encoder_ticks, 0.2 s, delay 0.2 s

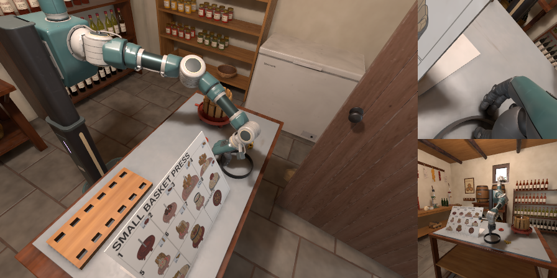R joints 76 62 132 44 58 92 -26, 114 -691 829, 3 -11 -99, -26 96 -12, 26, tips 15 26 125, 24 67 125, 6 67 125, -10 40 66, -21 39 60. Torso joints 715. Base. Camera -419 -841 1549, 64 27 -72, 46 -88 8
2917,2749,3545,2549,2713,3092,1747,26,15,26,125,24,67,125,6,67,125,-10,40,66,-21,39,60,715,0,0,2048

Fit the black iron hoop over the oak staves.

2910,2751,3553,2544,2713,3091,1750,16,15,32,125,24,63,125,6,62,125,-10,40,65,-21,39,60,715,0,0,2048
